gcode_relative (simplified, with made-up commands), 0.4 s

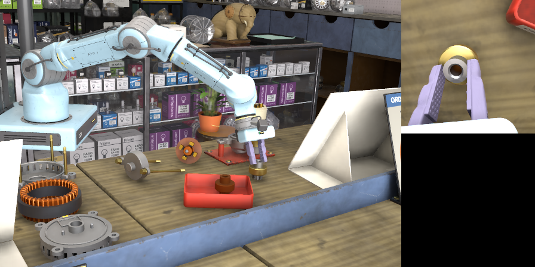R 739 -301 61, 23 -35 -91, -82 -57 1, 27. Base. Camera 615 -1600 527, -2 96 -29, 100 3 3

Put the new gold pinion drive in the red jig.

G91 G1 X-1.9 Y11.6 Z71.4 A0.0 B0.2 C-1.4 S0.0
